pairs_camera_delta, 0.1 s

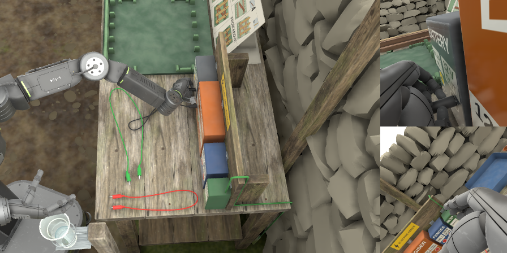R -330 146 1012, 52 -67 53, 79 61 -1, 81, tips 13 -10 103, 18 89 104, 3 90 105, -11 90 102, -24 88 86. L 10 -143 1631, 47 19 86, 7 96 -26, 1, tips 10 -30 89, 15 -50 93, 5 -38 52, -8 -36 47, -18 -35 43. Base. Camera 1436, 6 -46 -89

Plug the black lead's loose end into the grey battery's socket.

R: position x=+2 y=+1 z=+0 rotation rx=+0.1 ry=+0.0 rz=+0.0 | L: position x=+2 y=+2 z=-2 rotation rx=-0.1 ry=+0.3 rz=+0.5 grip=-1 thumb thumb_x=+8 thumb_y=-23 thumb_z=-16 index index_x=+7 index_y=+26 index_z=-23 middle middle_x=+0 middle_y=+0 middle_z=+0 ring ring_x=+0 ring_y=-1 ring_z=-1 little little_x=+0 little_y=-1 little_z=-1 | base forward=+0 left=+0 turn_left=+0.0
